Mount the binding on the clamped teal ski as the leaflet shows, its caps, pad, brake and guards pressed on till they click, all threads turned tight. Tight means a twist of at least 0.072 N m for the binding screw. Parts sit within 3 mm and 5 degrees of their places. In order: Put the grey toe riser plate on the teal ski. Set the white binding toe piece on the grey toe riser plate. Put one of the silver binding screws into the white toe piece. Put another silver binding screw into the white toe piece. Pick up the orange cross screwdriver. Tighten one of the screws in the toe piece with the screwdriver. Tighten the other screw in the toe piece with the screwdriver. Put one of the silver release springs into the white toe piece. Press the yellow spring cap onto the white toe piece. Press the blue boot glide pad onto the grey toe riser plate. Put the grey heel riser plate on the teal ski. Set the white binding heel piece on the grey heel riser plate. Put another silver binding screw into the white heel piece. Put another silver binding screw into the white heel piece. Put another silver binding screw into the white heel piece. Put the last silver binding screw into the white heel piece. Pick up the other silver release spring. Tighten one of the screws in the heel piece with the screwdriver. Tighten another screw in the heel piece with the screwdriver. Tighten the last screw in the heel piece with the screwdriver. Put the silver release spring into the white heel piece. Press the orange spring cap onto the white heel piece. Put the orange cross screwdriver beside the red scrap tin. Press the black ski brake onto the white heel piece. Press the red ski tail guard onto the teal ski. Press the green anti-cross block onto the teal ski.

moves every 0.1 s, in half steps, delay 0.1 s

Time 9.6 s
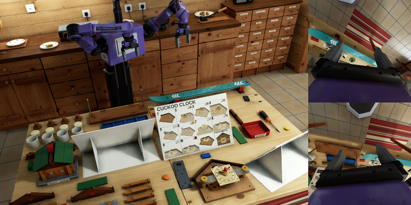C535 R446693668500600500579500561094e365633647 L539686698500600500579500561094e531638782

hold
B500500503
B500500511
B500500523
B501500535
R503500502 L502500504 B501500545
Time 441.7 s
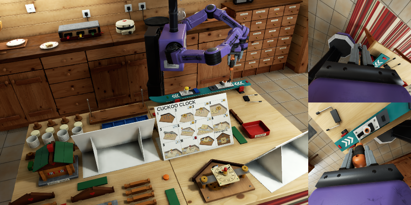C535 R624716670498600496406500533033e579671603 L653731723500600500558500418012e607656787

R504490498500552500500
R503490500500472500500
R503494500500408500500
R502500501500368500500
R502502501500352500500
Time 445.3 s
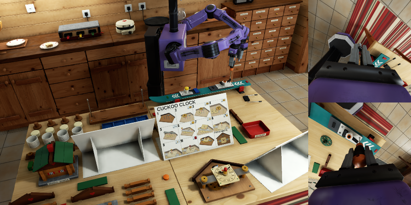C535 R624716669497600503559499581033e575658603 L653731723500600500558500418012e607656787

R504508498499646502500e489512482
R503508500499652502500e490518480
R501508498500654500500e489514482
R501508498500654500500e491510486
R503508500500654500500e492510487
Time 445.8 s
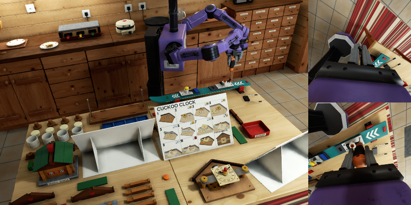C535 R623716669502600504598499480033e574661600 L653731723500600500558500418012e607656787

R503508500500654500500e494508491
R503508500500654500500
R503508500502654501500
R503508500500654500500
R504508501500654500500
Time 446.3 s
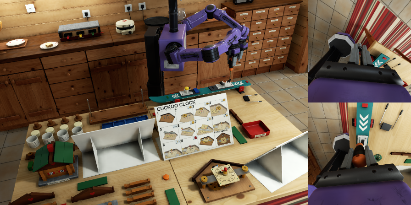C535 R623716669504600501537500407033e574663600 L653731723500600500558500418012e607656787

R504508501499654502500
R504508501499656502500
R504504498500456500500
hold
hold
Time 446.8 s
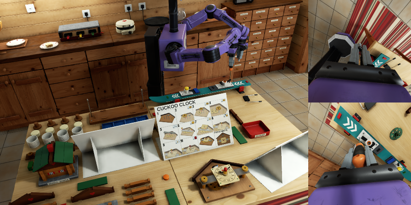C535 R623716669504600499476500403033e576664601 L653731723500600500558500418012e607656787

hold
hold
hold
hold
R504506501500508500500
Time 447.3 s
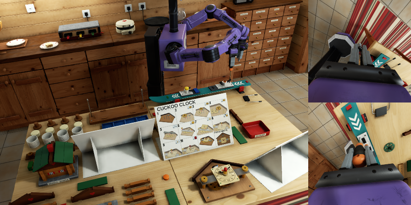C535 R623716669504600500498500400033e575663601 L653731723500600500558500418012e607656787

R504508501498528499500
R504508501497532500500
hold
hold
R504508498500504500500
